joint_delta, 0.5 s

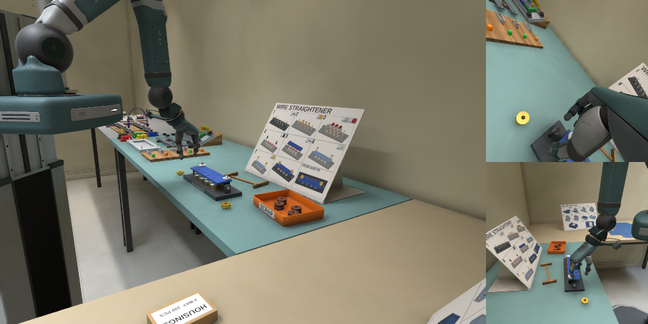R joints -57 40 137 -33 -1, 276 359 92, 1 -1 -100, 54 84 0, 28, tips 15 17 124, 15 76 125, 6 44 74. Torso joints 730. Base. Camera 631 -688 331, -14 96 -24, 99 15 0

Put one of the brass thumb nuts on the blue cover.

R417577451473506497t500501500i500499500m500500500 B500500500
